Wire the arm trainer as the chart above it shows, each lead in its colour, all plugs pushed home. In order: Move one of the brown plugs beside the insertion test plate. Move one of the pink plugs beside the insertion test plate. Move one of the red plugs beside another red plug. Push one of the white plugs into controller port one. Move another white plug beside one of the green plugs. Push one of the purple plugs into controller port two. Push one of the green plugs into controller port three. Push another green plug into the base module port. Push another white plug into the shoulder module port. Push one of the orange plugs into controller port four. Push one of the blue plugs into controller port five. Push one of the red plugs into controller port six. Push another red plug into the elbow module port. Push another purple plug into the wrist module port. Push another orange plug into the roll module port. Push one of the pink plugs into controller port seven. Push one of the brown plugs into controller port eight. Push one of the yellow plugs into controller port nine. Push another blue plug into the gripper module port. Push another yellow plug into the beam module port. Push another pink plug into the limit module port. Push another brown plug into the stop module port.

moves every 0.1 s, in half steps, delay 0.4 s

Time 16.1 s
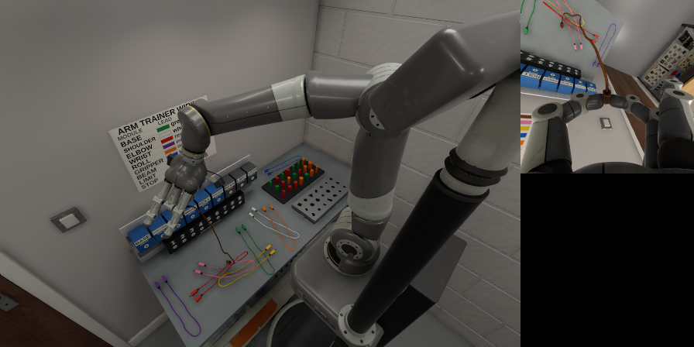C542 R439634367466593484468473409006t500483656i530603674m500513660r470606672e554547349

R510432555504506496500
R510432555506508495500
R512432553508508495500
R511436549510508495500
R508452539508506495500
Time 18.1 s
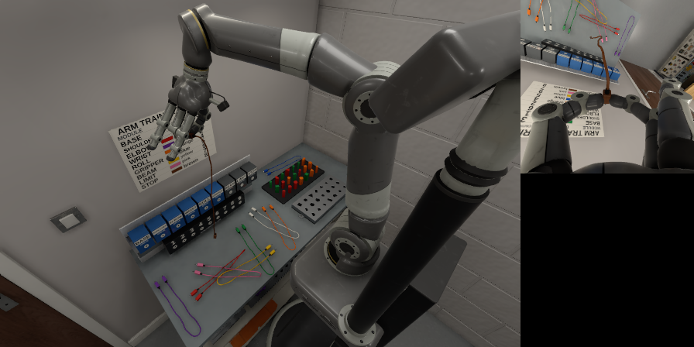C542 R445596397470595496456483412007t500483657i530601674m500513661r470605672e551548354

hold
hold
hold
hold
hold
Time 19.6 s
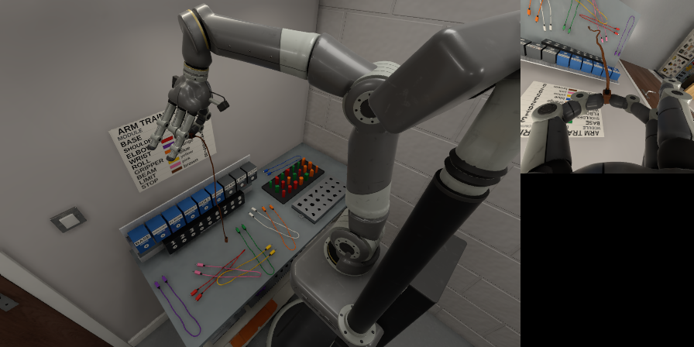C542 R445596397470595496456483412007t500483657i530601674m500513661r470605673e551548354

hold
hold
hold
hold
hold
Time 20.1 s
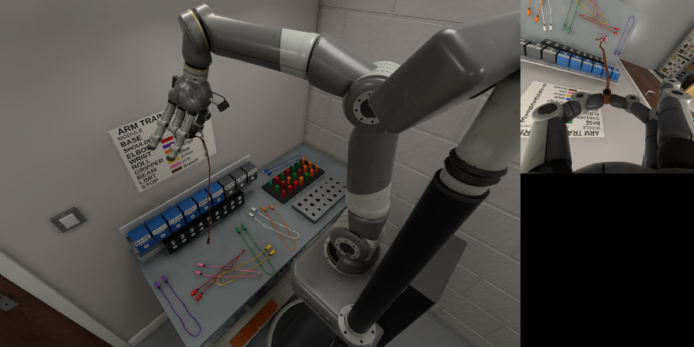C542 R445596397470595496456483412007t500483657i530601674m500513661r470605673e551548354

hold
hold
hold
hold
hold
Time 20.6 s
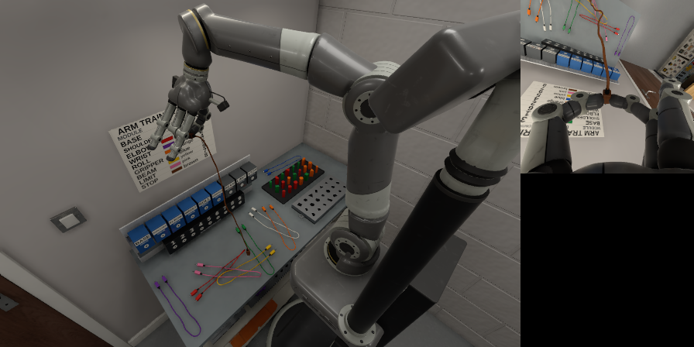C542 R445596397470595496456483412007t500483657i530601674m500513661r470605673e551548354

hold
hold
hold
hold
hold
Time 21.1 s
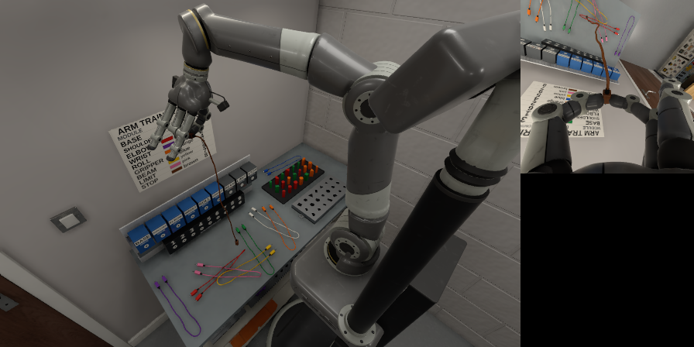C542 R445596397470595496456483412007t500483657i530601674m500513661r470605673e551548354

hold
hold
hold
hold
hold
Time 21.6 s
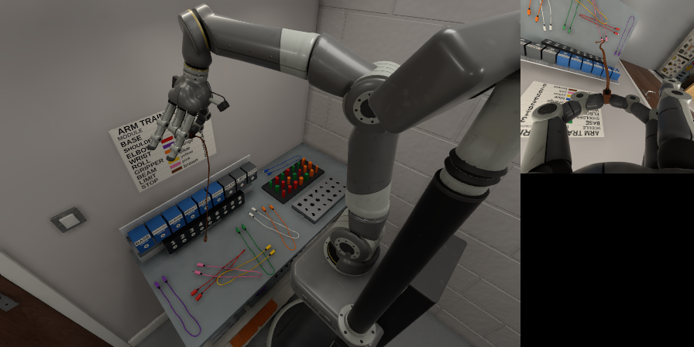C542 R445596397470595496456483412007t500483657i530601674m500513661r470605673e551548354

hold
hold
hold
hold
hold
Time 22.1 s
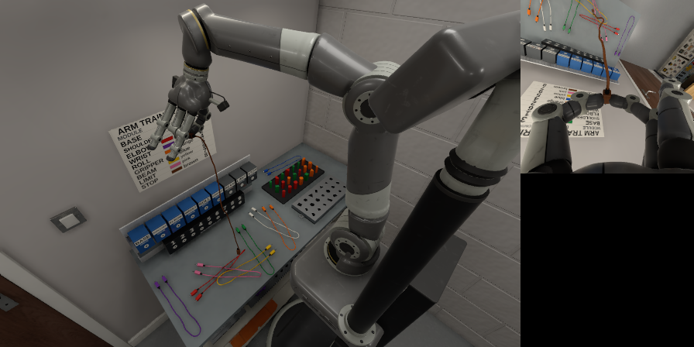C542 R445596397470595496456483412007t500483657i530601674m500513661r470605673e551548354

hold
hold
hold
hold
hold
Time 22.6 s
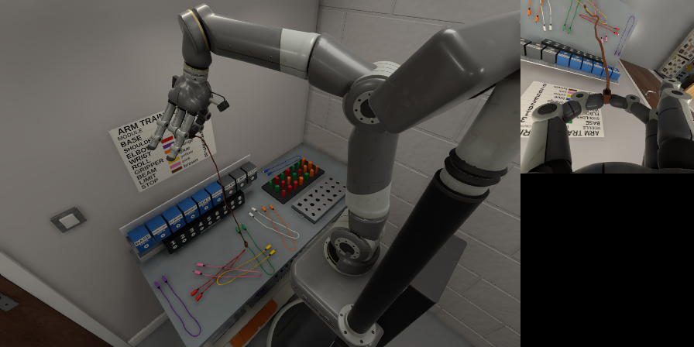C542 R445596397470595496456483412007t500483657i530601675m500513661r470605673e551548354

hold
hold
hold
hold
hold
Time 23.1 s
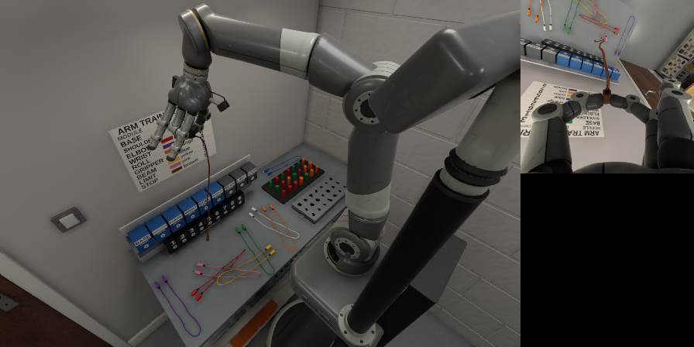C542 R445596397470595496456483412007t500483657i530601675m500513661r470605673e551548354

hold
hold
hold
hold
hold
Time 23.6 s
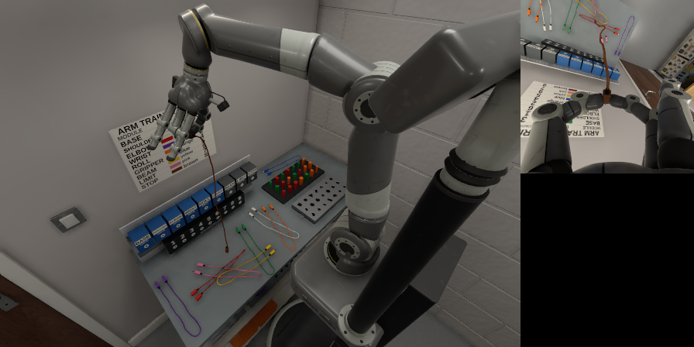C542 R445596397470595496456483412007t500483657i530601675m500513661r470605673e551548354

hold
hold
hold
hold
hold
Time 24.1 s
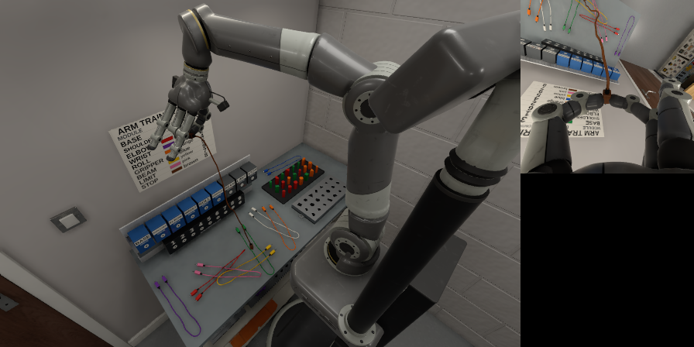C542 R445596397470595496456483412007t500483657i530601675m500513661r470605673e551548354

hold
hold
hold
hold
hold
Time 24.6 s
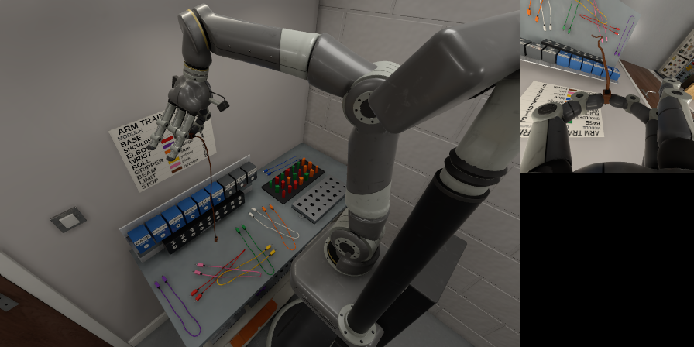C542 R445596397470595496456483412007t500483657i530601675m500513661r470605673e551548354

hold
hold
hold
hold
hold
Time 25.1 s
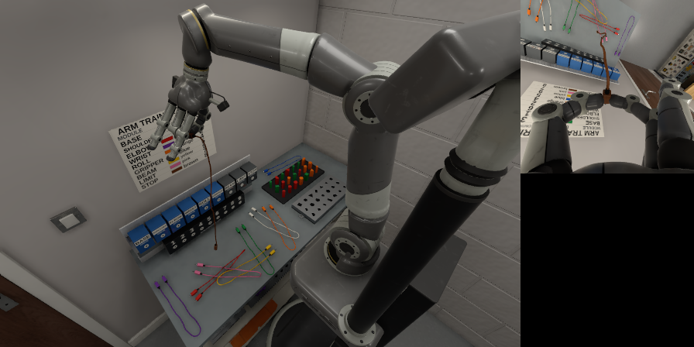C542 R445596397470595496456483412007t500483657i530601675m500513661r470605673e551548354

hold
hold
hold
hold
hold
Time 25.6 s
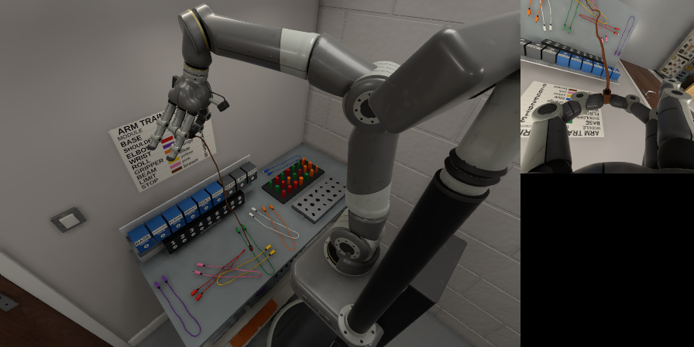C542 R445596397470595496456483412007t500483657i530601675m500513661r470605673e551548354

hold
hold
hold
hold
hold
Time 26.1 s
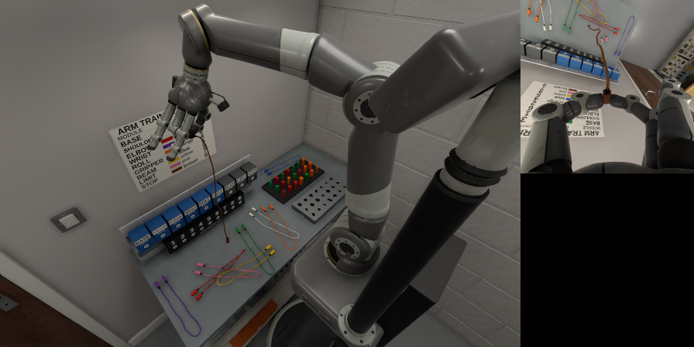C542 R445596397470595496456483412007t500483657i530601675m500513661r470605673e551548354

hold
hold
hold
hold
hold
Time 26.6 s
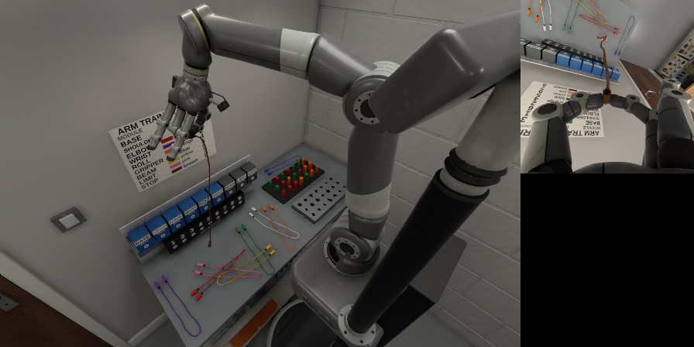C542 R445596397470595496456483412007t500483657i530601675m500513661r470605673e551548354

hold
hold
hold
hold
hold
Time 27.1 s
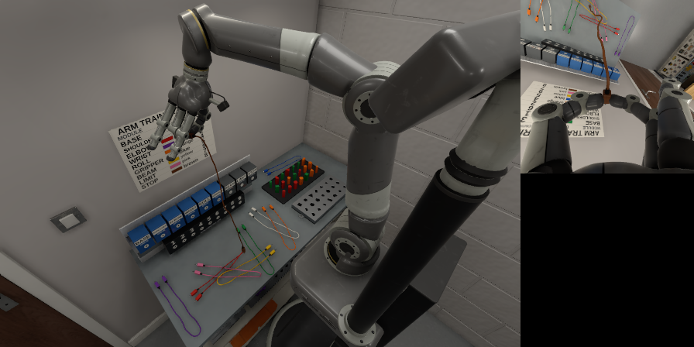C542 R445596397470595496456483412007t500483657i530601675m500513661r470605673e551548354

hold
hold
hold
hold
hold
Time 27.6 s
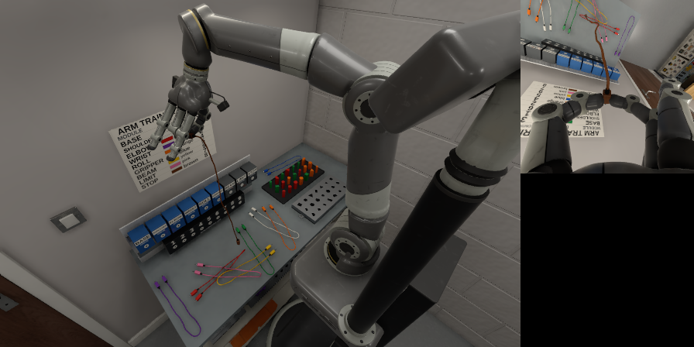C542 R445596397470595496456483412007t500483657i530601675m500513661r470605673e551548354

hold
hold
hold
hold
hold
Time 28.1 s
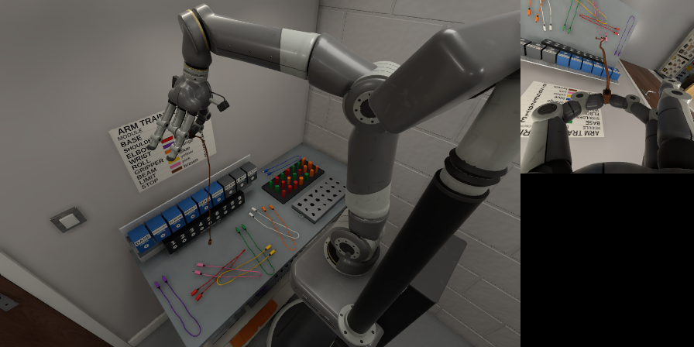C542 R445596397470595496456483412007t500483657i530601675m500513661r470605673e551548354

hold
hold
hold
hold
hold
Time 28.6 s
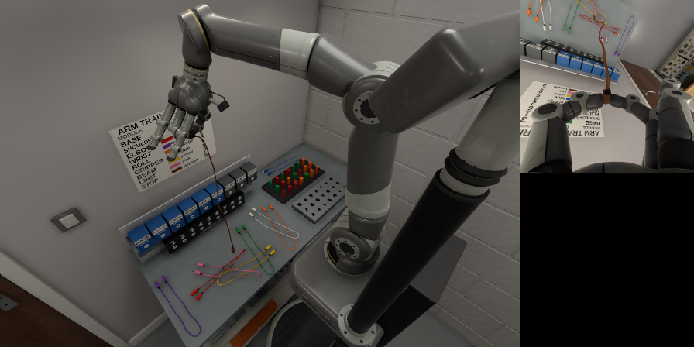C542 R445596397470595496456483412007t500483657i530601675m500513661r470605673e551548354

hold
hold
hold
hold
hold
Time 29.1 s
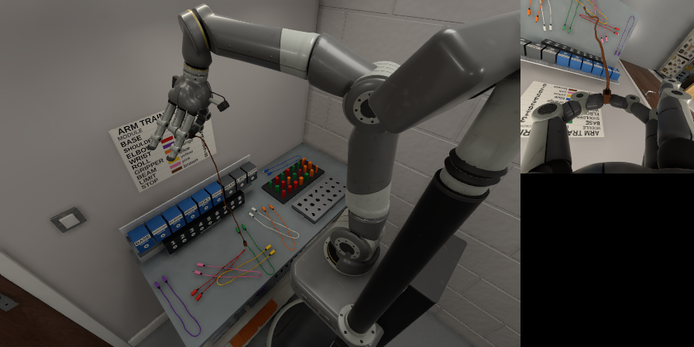C542 R445596397470595496456483412007t500483657i530601675m500513661r470605673e551548354

hold
hold
hold
hold
hold
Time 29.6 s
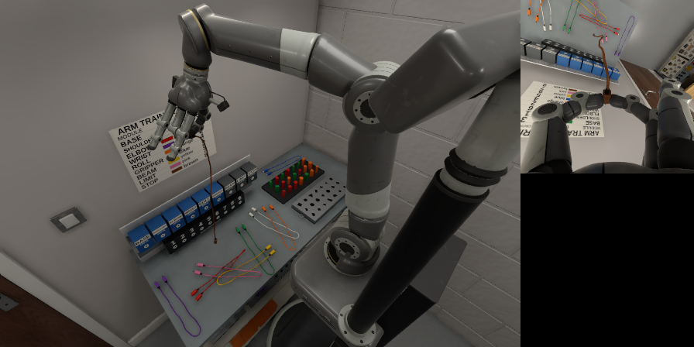C542 R445596397470595496456483412007t500483657i530601675m500513661r470605673e551548354

hold
hold
hold
hold
hold
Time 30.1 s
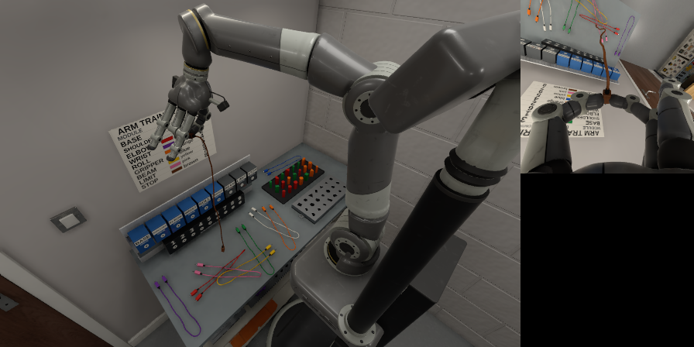C542 R445596397470595496456483412007t500483657i530601675m500513661r470605673e551548354

hold
hold
hold
hold
hold
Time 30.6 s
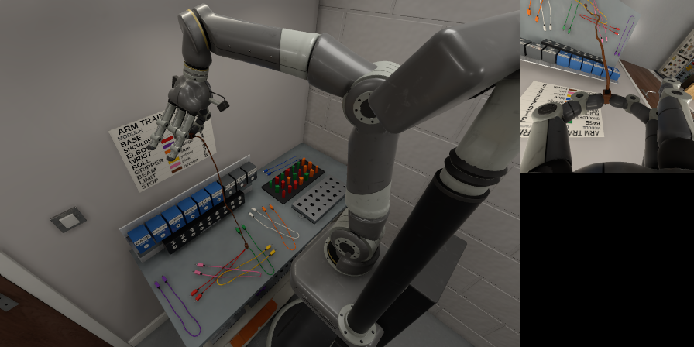C542 R445596397470595496456483412007t500483657i530601675m500513661r470605673e551548354

hold
R506500515
R514500537
R523500564496504498500
R532500585492508497500
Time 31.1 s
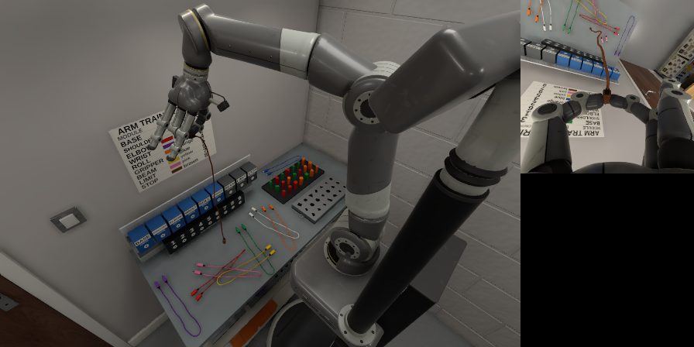C542 R445596397470595496456483412007t500483657i530601675m500513661r470605673e551548354

R535502597490510497500i500507496r500503498
R537506601490512497500t500509495m500485492
R543512596490514497500m500486493
R550522591490514497500t500508495
R559538578492516497500
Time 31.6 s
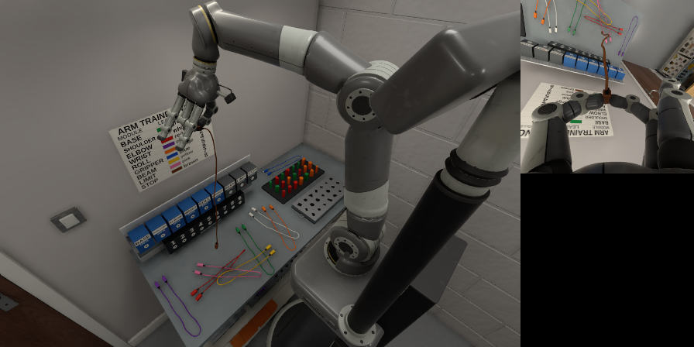C542 R450595410471596494453481414007t500483657i530601675m500513661r470605673e549548358

R565552561494516499500
R568566537496518498500
R568576515498518496500t500509495m500485492
R564582497500520496500t500511494m500482490
R563584487502520496500t500513493m500480488
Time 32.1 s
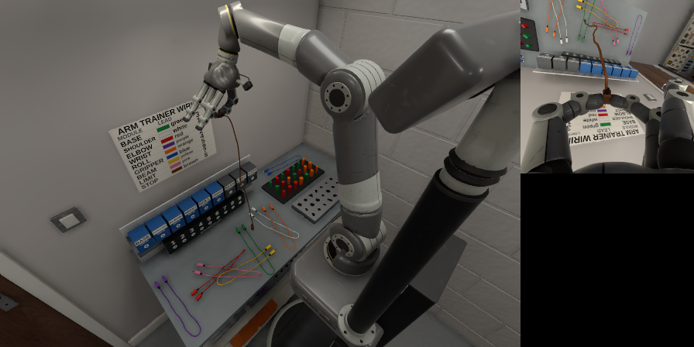C542 R463601435472595488442474423007t500483657i530607671m500513661r470605672e545551369

R565584485504520496500t500514492m500477486
R565582487504522496500t500516490m500475483
R563582491506524495500t500517489m500472481
R564582499507524493500
R567580505507524493500
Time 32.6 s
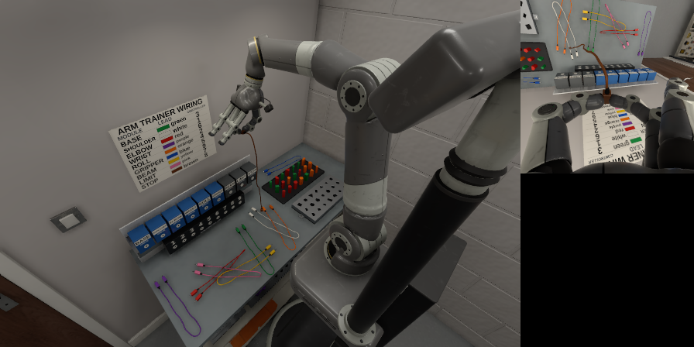C542 R481622439472596491429473435006t500483657i530607671m500513660r470605672e553549362

R567580509509524491500
R568580515511526491500
R568578519511526491500
R567574523511526489500
R567574527511526489500
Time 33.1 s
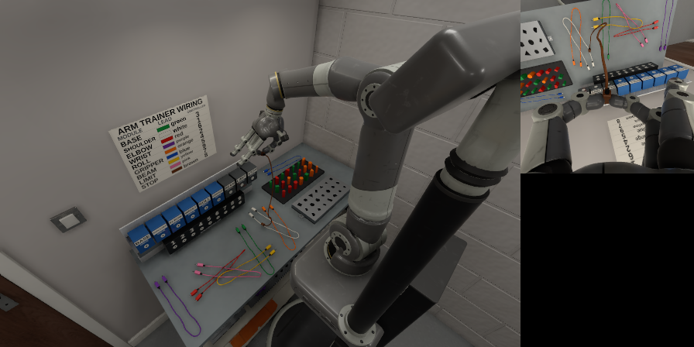C542 R499645438476597502415479452006t500483657i530607671m500513660r470605672e560547354

R570576529513526489500
R570574531513526489500
R568572533511526487500
R567570539511526487500
R567568545513526489500
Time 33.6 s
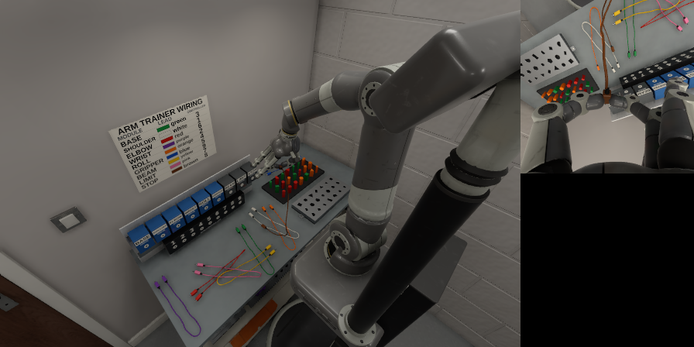C542 R518667444487598515404491473006t500483657i530607671m500513660r470605672e560547356

R566566549511526489500
R566562553511526489500e451528570
R565560559511526491500e443534571
R563556563509526491500
R564554567509526493500
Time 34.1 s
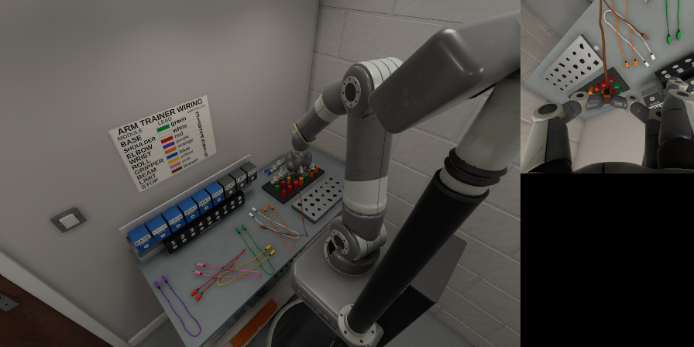C542 R537687454502596527400503498006t500483657i530607671m500513660r470605672e554550369

R562550572510524495500
R563548576510524495500
R563548578510524497500
R561548576510524499500
R560548574510524499500
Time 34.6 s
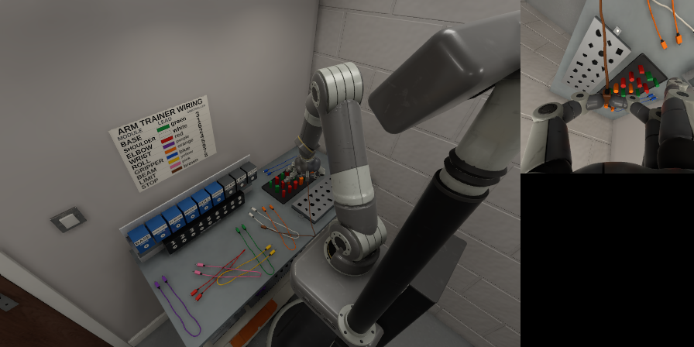C542 R556704469517594531403510523006t500483657i530607671m500513660r470605672e542559389

R562552570510522501500
R561556562512522503500
R562562550513520505500
R560566534511518505500
R559568520511518505500
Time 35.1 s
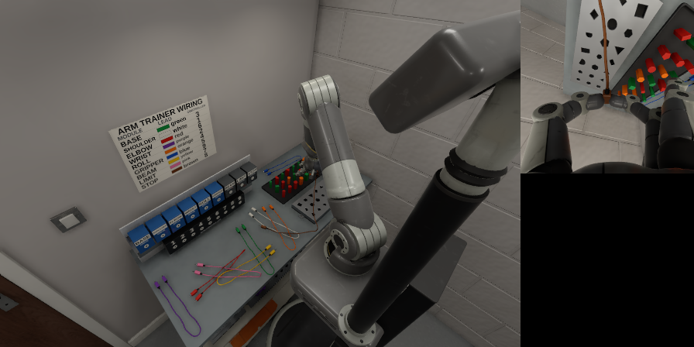C542 R573717489526591533412509546006t500483657i530607671m500513660r470605672e538575410

R557570510513518505500
R557572502513516505500
R552570498511514505500
R546568497511514505500
R532562498
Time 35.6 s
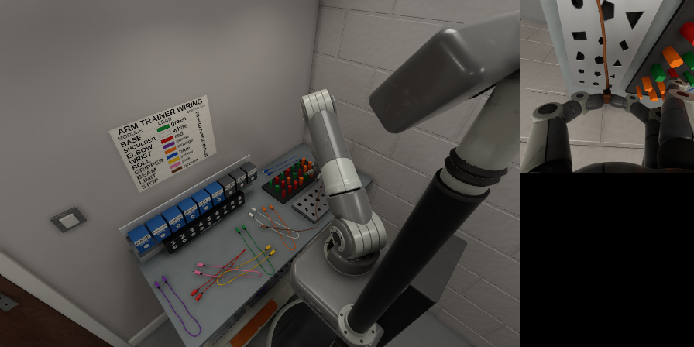C542 R590735501530589536423500563006t500483657i530607671m500513660r470605672e544592426

R514554500
R504546500
R500536500502500500500t500516490m500474484
R500520500t500513492i500499500m500479488r500502499
Rt500515490m500476485
